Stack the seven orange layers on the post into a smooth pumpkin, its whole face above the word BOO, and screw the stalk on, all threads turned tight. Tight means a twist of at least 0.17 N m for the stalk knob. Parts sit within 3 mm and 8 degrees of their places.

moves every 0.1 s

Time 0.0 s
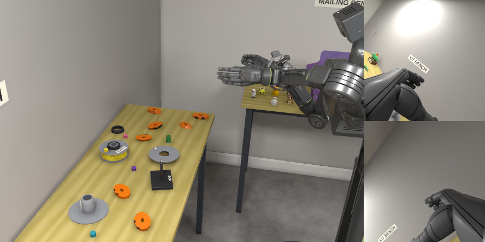C527 R585650689444486418425466557081t513490603i518589604m503590605r489590602l476588586e674719691 L543621583420509560560518578081t513510603i518411604m503411605r489410602l476412586e616602509

R501499500 L501499500
R501497500 L501497500
R501490500e500491500 L501491500e500491500
R501481500e500482500 L502481500e500482500
R502472499e499473501 L502471499e500474500
R502465499e498470504 L502465499e502470499
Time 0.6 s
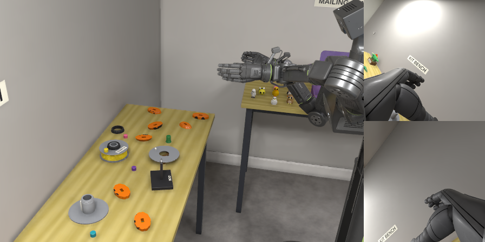C527 R585646689444486418425466557081t513490603i518589604m503590605r489590602l476588586e674715691 L543616583420509560560518578081t513510603i518411604m503411605r489410602l476412586e617597509

R502465499e497470504 L501465499e501470500
R501468500e498470502 L501468500e500471500
R501471500e499471500 L501471500e499471501
R501473500e501472498 L501473500e498471501
R501479500e503474495 L502479500e497473501
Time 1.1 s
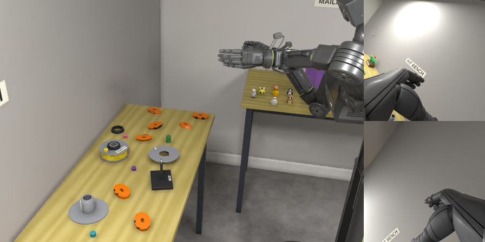C527 R585633689444486418425466557081t513490603i518589604m503590605r489590602l476588586e674703692 L543604583420509560560518578081t513510603i518411604m503411605r489410602l476412586e617586509

hold
hold
L501498499
hold
hold
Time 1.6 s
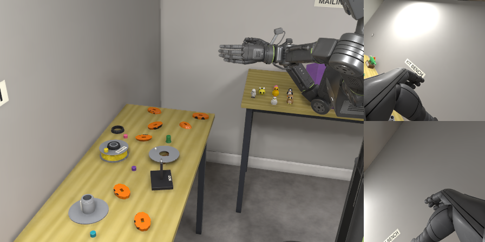C527 R585630689444486418425466557081t513490603i518589604m503590605r489590602l476588586e674699691 L543601583420509560560518578081t513510603i518411604m503411605r489410602l476412586e616582509

hold
R502498499
B502499501
B508497505
B516494510
L498500502 B524491514
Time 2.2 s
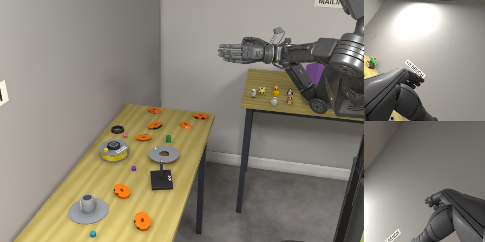C527 R582630689445486418425466556081t513490603i518589604m503590605r489590602l476588586e670699692 L542600582419509559559518579081t513510603i518411604m503411605r489410602l476412586e615582510

B531489518
B538487523
B544484527
B550482530
B555481532
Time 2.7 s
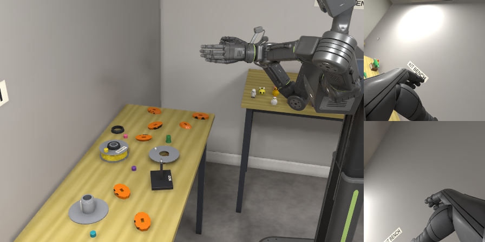C527 R556630691452486413420466550081t513490603i518589604m503590605r489590602l476588586e644699701 L525600581415509552552518583081t513510603i518411604m503411605r489410602l476412586e604582515

B559480535
B561479537
B564478538
B565478538
B565478539
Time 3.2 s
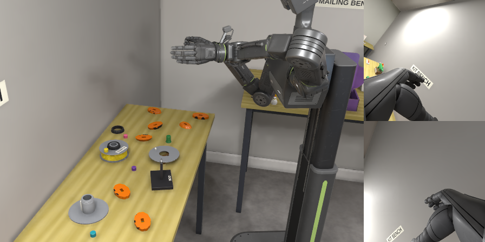C527 R515630689464486408414466539081t513490603i518589604m503590605r489590602l476588586e602699711 L499600576409509540541518589081t513510603i518411604m503411605r489410602l476412586e587582521

B564478539
B563478538
B560479536
B557481533
B552482531
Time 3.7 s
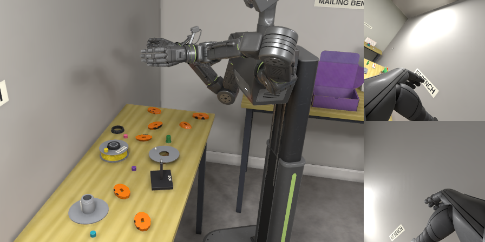C527 R475630681476486404410466527081t513490603i518589604m503590605r489590602l476588586e559699714 L474601567404509528529518594081t513510603i518411604m503411605r489410602l476412586e569582524

B547484528
R503499499 B540485525
B534488520
B527490516
B519493511
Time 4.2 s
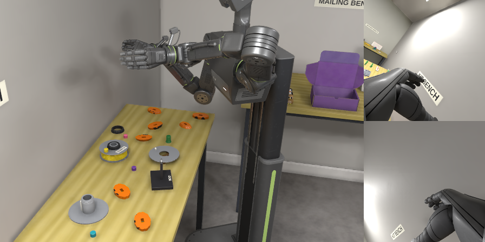C527 R451630674484486402408466520081t513490603i518589604m503590605r489590602l476588586e532699714 L459601560402509520521518596081t513510603i518411604m503411605r489410602l476412586e558582525

B511495507
hold
hold
hold
hold
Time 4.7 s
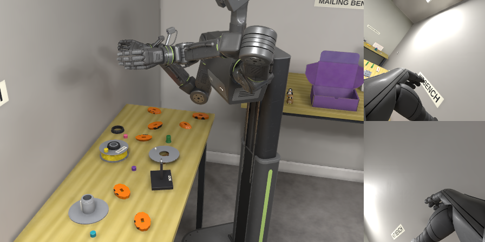C527 R449630673486486402408466518081t513490603i518589604m503590605r489590602l476588586e528699714 L458600559402509518520518596081t513510603i518411604m503411605r489410602l476412586e556582525

hold
hold
hold
hold
hold
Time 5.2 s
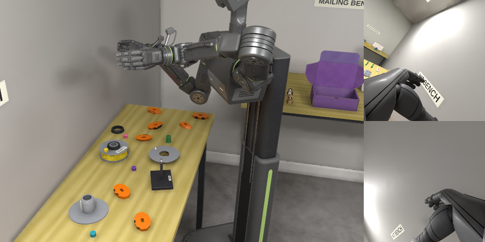C527 R448630672485486402408466518081t513490603i518589604m503590605r489590602l476588586e528699714 L458601559402509518520518596081t513510603i518411604m503411605r489410602l476412586e556582525

hold
hold
hold
hold
Ri499500500m500492500r500497501
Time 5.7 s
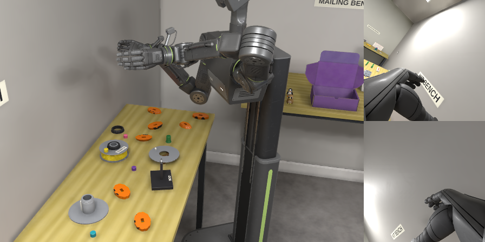C527 R448630672485486402408466518081t513490603i518589604m503590605r489590602l476588586e528699714 L458601559402509518520518596081t513510603i518411604m503411605r489410602l476412586e556582525

Ri497500500m500471494r500480500l501490505
Ri496500500m501453476r501451484l504464503
Ri496500500m502457464r502449462l506447484
Rm502476467r502466457l505457462
Rr501490469l502480462
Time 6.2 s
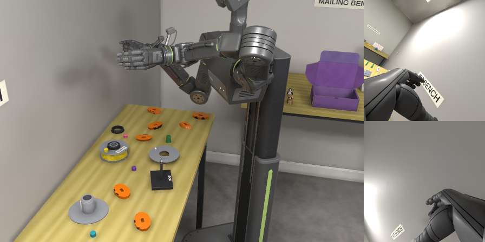C527 R448630672485486402408466518061t513490603i513588604m505538572r491534570l482535573e528699714 L458600559402509518520518596081t513510603i518411604m503411605r489410602l476412586e556582525

Rm500498492l501497480
Rm500499495
Rr500500498l501500498
R502498499499499500500m500500498
R503495497496496499500e497499501
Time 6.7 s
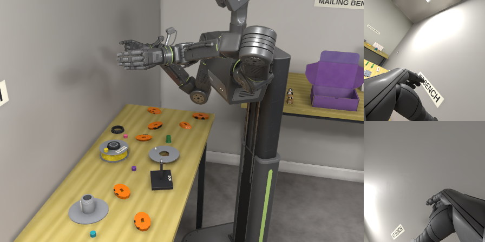C527 R448630672486486402408466518060t513489603i513588604m505536563r491534556l483532552e528699714 L458601559402509518520518596081t513510603i518411604m503411605r489410602l476412586e556582525

R505490493492492499500r500500499l500500499e495498503
R507485489487487497500e492497505
R509481486482482496500e489496506
R510477485478477493500e486495507
R509473485473472490500l500501499e484493509
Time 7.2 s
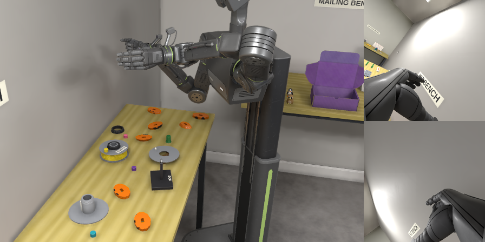C527 R451624668502470405404472507060t513489603i513588604m505536563r491533556l482532551e525698715 L458601559402509518520518596081t513510603i518411604m503411605r489410602l476412586e556582525

R508471486470468485500e481491510
R505470488467464480500e479490512
R499472491465461475500e478489513
R491475493463459468500e476487514
R481482493463457461500e476485515
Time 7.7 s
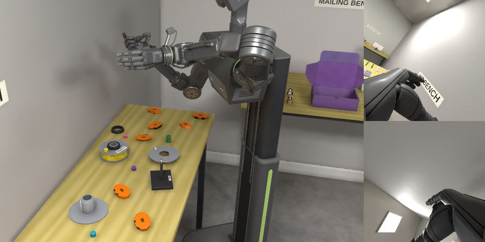C527 R453612665527429435406494468060t513489603i513588604m505536563r491534555l482533550e517694720 L458601559402509518520518596081t513510603i518411604m503411605r489410602l476412586e556581525

R470491492463456454500e476483516
R459503488465455446500e475480518
R449518483467456439500e476478519
R442535477470458432500e476476520
R440554471473461426500e477473521
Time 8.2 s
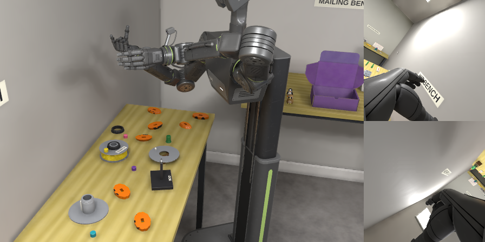C527 R436612661486402483449522417060t513489603i513588604m505536563r491534555l482533550e507687725 L458601559402509518520518596081t513510603i518411604m503411605r489410602l476412586e556582525

R443575466477464420500
R451594464481468415500
R464610466485473412500e481469522
R480622473488478409500e482467521
R498630482492484407500e484467520
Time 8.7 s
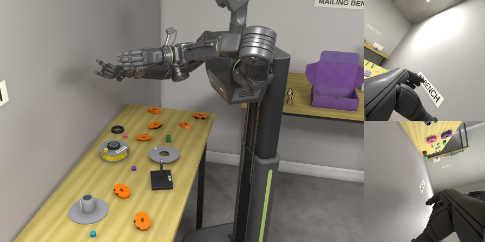C527 R415649647410462479516517403060t513489603i513588604m505536563r491534555l482533550e500677733 L458601559402509518520518596081t513510603i518411604m503411605r489410602l476412586e556582525

R515633494496489406500e484465519
R531630507500495406500e483465516
R542621522503501408500e482465513
R551606536506506411500e483467510
R555587547508510415500e484469508
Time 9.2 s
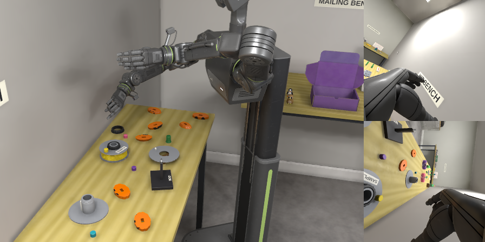C527 R425703649435571474524487404060t513489603i513588604m505536563r491534555l482533550e494664739 L458600559402509518520518596081t513510603i518411604m503411605r489410602l476412586e556581525

R555564554509513420500e485470506
R551542557508515426500e487472505
R544521556506516433500e490474505
R537505551503517440500e492477504
R529493546501517448500e494480504
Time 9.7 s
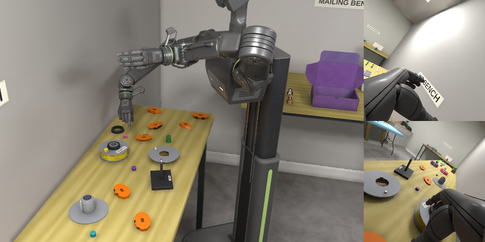C527 R446722672521597488492490401060t513489603i513588604m505536563r491534555l482533550e490653742 L458601559402509518520518596081t513510603i518411604m503411605r489410602l476412586e556582525

R521486539499517456500e496482504
R515483533498515464500e498484504
R510482526497513472500e498488503
R506484520497510478500e500492502
R504487514498507485500e499494501
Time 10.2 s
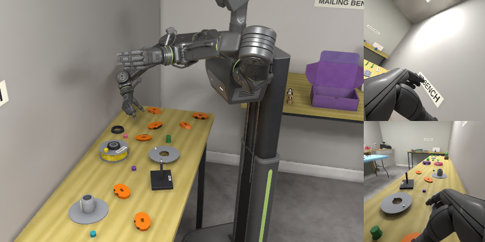C527 R453716684561576478469498405060t513489603i513588604m505536563r491534555l482533550e489647744 L458600559402509518520518596081t513510603i518411604m503411605r489410602l476412586e556581525

R503491509499505490500
R502495505
hold
hold
hold
hold
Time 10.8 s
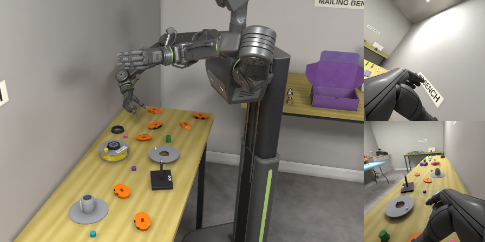C527 R454713687567570475465500406060t513489603i513588604m505536563r491534555l482533550e489646744 L458600559402509518520518596081t513510603i518411604m503411605r489410602l476412586e556581525

hold
hold
R502499499
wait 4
L501501500501500500500
L499504502504501498500
L496508506509503496500
L493513510515504494500e490509496
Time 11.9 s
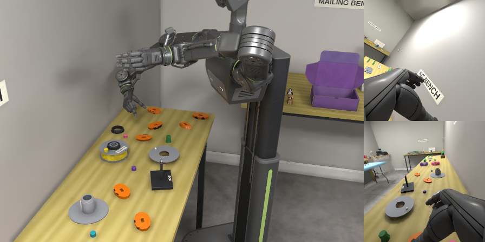C527 R454713687567570475465500406060t513489603i513588604m505536563r491534555l482533550e490646744 L457602560403510520522512597081t513510603i518411604m503411605r489410602l476412586e555582525

L490517514521506492500e486513494
L488522518526507490500e483517493
L487525523533508488500e481519492
L488527528539509486500e479523492
L490527534546510484500e478528490
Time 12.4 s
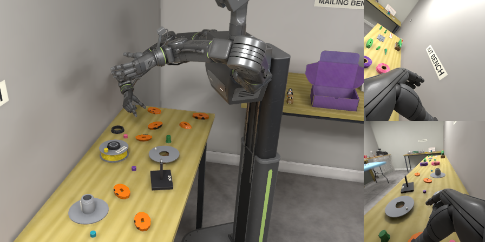C527 R454713687567570475465500406060t513489603i513588604m505536563r491534555l482533550e490646744 L451611569407513534529470591081t513510603i518411604m503411605r489410602l476412586e549588523

L492524539552510482500e478533489
L494519543559510480500e478537489
L497511545566510479500e480542489
L499500544573509477500e482546489
L502488540578509476500e486552488
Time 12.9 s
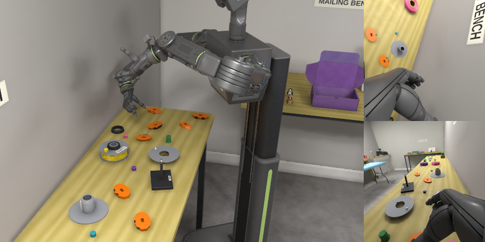C527 R454713687567570475465500406060t513489603i513588604m505536563r491534555l482533550e490646744 L449617586414498551521408533081t513510603i518411604m503410605r489410602l476412586e541601518

L505477535582509475500e488555490
L508470530582511476500e491559491
L511467525579515478500e493560494
L513470522574518483500e494564498
L513477517569518490500
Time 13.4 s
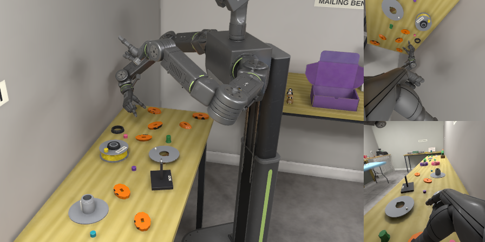C527 R454713687567570475465500406060t513489603i513588604m505536563r491534555l482533550e490646744 L451606598418468548490425434081t513510603i518411604m503410605r489410602l476412586e537623515

L511485509565513495500e497574506
L505495495562504496500e502578510
L497507478559494493500e508579514
L489522461557485486500e515580518
L482541446555480477500e524579521
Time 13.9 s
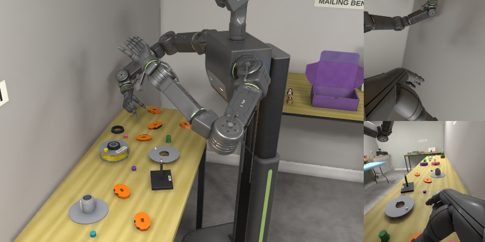C527 R454713687567570475465500406060t513489603i513588604m505536563r491534555l482533550e490646744 L451605593415449511488498401081t513510603i518411604m503410605r489410602l476412586e538650518

L479560434555478466500e532577525
L480577426558481457500e539572528
L486592422563486452500e546566530
L495602421570489450500e552559532
L508608423575491452500e557552534
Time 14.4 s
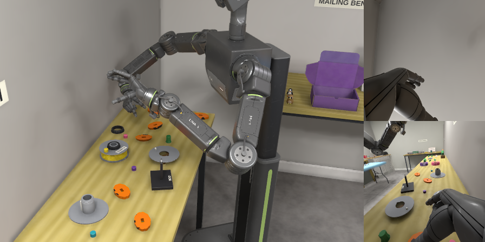C527 R454713687567570475465500406060t513489603i513588604m505536563r491534555l482533550e490646744 L445638563405513473528568432081t513510603i518411604m503410605r489410602l476412586e553676528

L522611427578490455500e560544535
L536610433577488460500e563536535
L547605441573486464500e563528535
L556596448569484468500e562520534
L563587456563483472500e560513533
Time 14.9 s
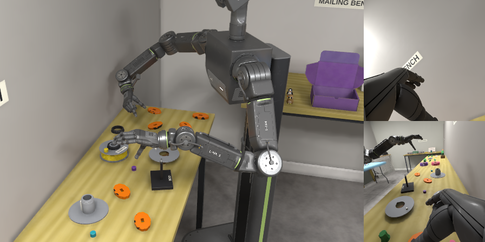C527 R454713687567570475465500406060t513489603i513588604m505536563r491534555l482533550e490646744 L460680540428570506569570518081t513510603i518411604m503410605r489410602l476412586e576690541

L566576463558482476500e557507531
L567565468551482479500e553502528
L565553473545482483500e547498525
L561543478539484485500e542495522
L554533482533486488500
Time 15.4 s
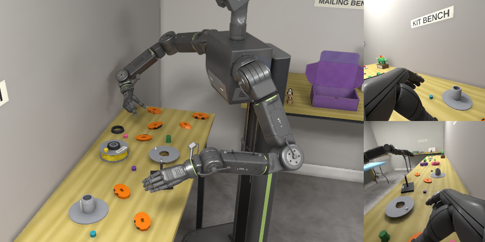C527 R454713687567570475465500406060t513489603i513588604m505536563r491534555l482533550e489646744 L485703530440570539571524567081t513510603i518411604m503410605r489410602l476412586e597690552

L547525486526488491500
R501499500 L538518489520490493500
L528512492514492495500
L518507495509495497500
hold
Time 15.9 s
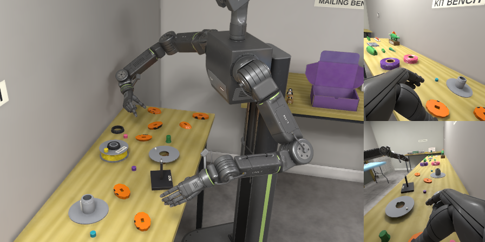C527 R454713687567570475465500406060t513489603i513588604m505536563r491534555l482533550e489646744 L498709527440564548563501577081t513510603i518411604m503410605r489410602l476412586e606688557

hold
hold
L501500500
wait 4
L502499500
hold
hold
hold
R501509500t500501500i500499500
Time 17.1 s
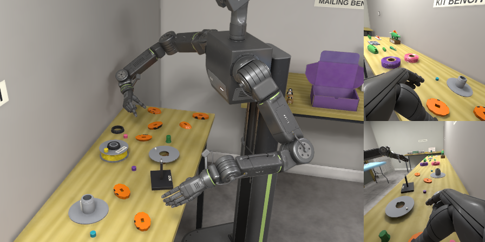C527 R454713687567570475465500406060t513489603i513587604m505536563r491534555l482533550e489646744 L498710527440564548563500578081t513510603i518411604m503410605r489410602l476412586e607687557

R501521500t500506501i500495501
R501537500t500509501i500495501 L501500500501500499500
R501548500499499501500t500508501i500497500
R501549500i500500499
R501542499i500502499 L501500500500500500500
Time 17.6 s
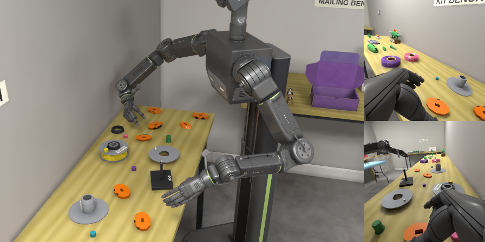C527 R454728687567570475465499406045t513499605i513577607m505536563r491534555l482533550e487653739 L498710527441564549563499578081t513510603i518411604m503410605r489410602l476412586e607687557

R501527499i500503498
Ri500503498
Ri500504498
Rt500511501i500497501m500500499r500500499
Rt499500500i500506498m500501500r500501500
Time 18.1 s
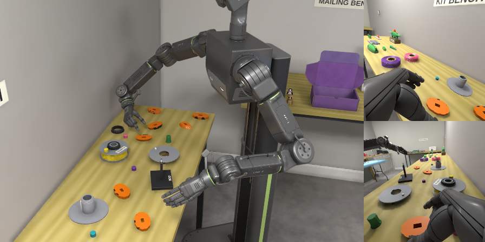C527 R454733686567570475465499406040t513503605i513576607m505536562r491534555l482533550e486658735 L499710527441564548563499578081t513510603i518411604m503410605r489410602l476412586e607687557

Rt500498500i500504498r500501500
R502500499i500504498r500500501
R505505495501500503500t501509500i500492501m500500499r500500499
R508513491502500506500t501526498i501476501m500500497r500500497l500500498
R511521486504500509500t500503500i500495500m500499500r500500499l500499500
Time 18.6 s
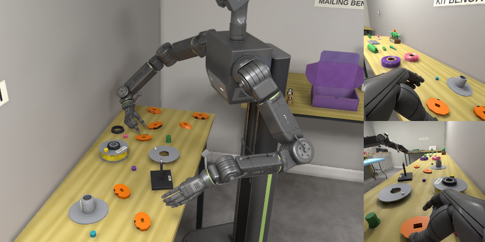C527 R455736685564573476465499406024t513515605i513566607m505537561r491534554l482533549e486658736 L498710527441564548563499578081t513510603i518411604m503410605r489410602l476412586e607687557

R512527484504500510500t499490499i499508498r500500501
R509527487l500500501
R506523492t500490499
R503516497501500502500
hold
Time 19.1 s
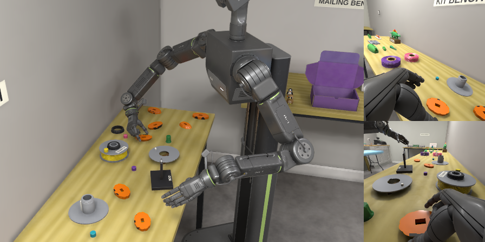C527 R458745681559578478466499406046t513499604i512579605m505536562r492534555l482533550e487662734 L498710527441564548563499578081t513510603i518411604m503410605r489410602l476412586e607687557

Rl501500500
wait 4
R500499501
hold
R500499501
hold
hold
Rt500507500i501493500
Rt500513500i501487500
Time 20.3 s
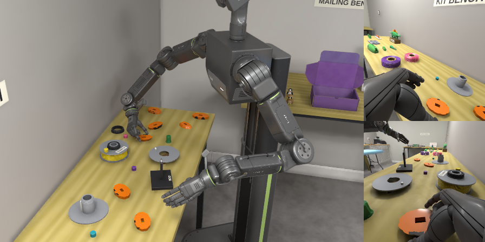C527 R457745681558578478466500406045t513500604i512578605m505536562r492534555l482533550e487662734 L498710527441564548563499578081t513510603i518411604m503410605r489410602l476412586e607687557

Rt500513500i500487500
Rt500502500i500497500
Rt500505500i500494500m500500499r500500499l500500499
Rt500510500i501490500m500500497r500500497l500500498
Re503503500
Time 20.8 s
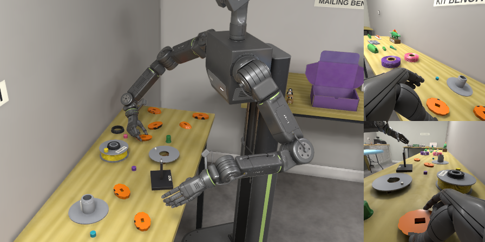C527 R457745681558578478466500406034t513507604i513570605m505536561r492534554l482533549e487662734 L498710527441564548563499578081t513510603i518411604m503410605r489410602l476412586e607687557

Rt501512499i501489499m500500497l501500498e508509501
Ri501489499m500500497r500500498l501500498e512514501
R501500500r500500498e516518501
Rm500500497r500500498l500500498e517520500
Re518521498
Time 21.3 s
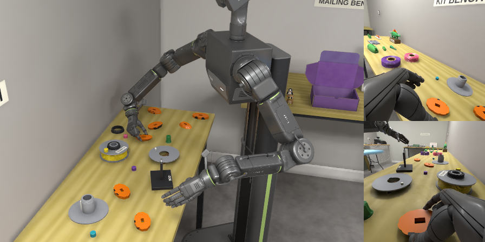C527 R457745681558578478466499406033t513507604i513569605m505536557r492534551l483533546e492667734 L498710527441564548563499578081t513510603i518411604m503410605r489410602l476412586e607687557

Rm500500497r500500498l500500498e518522496
Re518523494
R501496501e517519495
R501487501m500501499r500501498l500501499e513508502
R501477495500504500500
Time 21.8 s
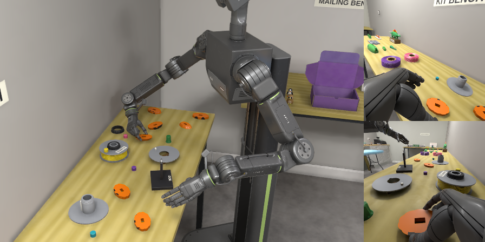C527 R457744681558578478466499406033t513507604i513569605m505536554r492534549l482533544e498674733 L498710527441564548563499578081t513510603i518411604m503410605r489410602l476412586e607687557

R503470479501512500500
R504467461500522500500
R507468444500530500500
R508470436499535500500
R509472432499538500500
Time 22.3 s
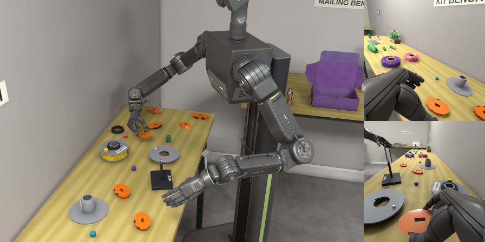C527 R459733667550579465442501419033t513507604i513569605m505537553r492535548l482534544e504670741 L499710527441564548563499578081t513510603i518411604m503410605r489410602l476412586e607687557

R509474433499538500500
R511474434497535501500e505508497
R511473434496533501500e519534482
R511473433496533502500e536560462
R508473433497537502500
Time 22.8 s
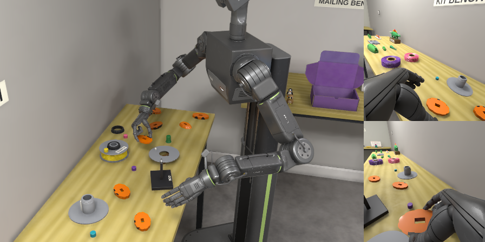C527 R463724641531578446412501452033t513507604i513569605m505537553r492535548l482534544e509676738 L498710527441564548563499578081t513510603i518411604m503410605r489410602l476412586e607687557

R505473434499540502500
R504474435499541501500
R503477443500537500500
R504481454500529500500
R504487469500520500500
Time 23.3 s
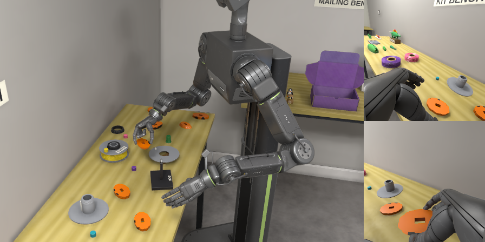C527 R464715616501578437400500498033t513507604i513569605m505537553r492535548l482534544e527701706 L499710526441564548563499578081t513510603i518411604m503410605r489410602l476412586e607687557

R503493483
hold
hold
hold
R501499500
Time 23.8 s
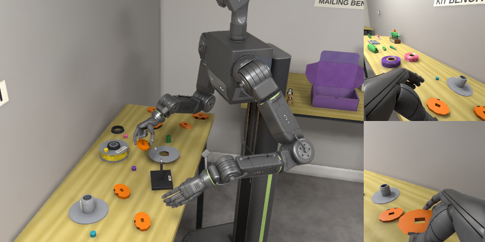C527 R464713612495578438400500508033t513507604i513569605m505537553r492535548l482534544e531703698 L499710527441564548563499578081t513510603i518411604m503410605r489410602l476412586e607687557

hold
Rt500512499m500501499r500501499l500501499 B499504497
B496513490
B492526480
B488539471
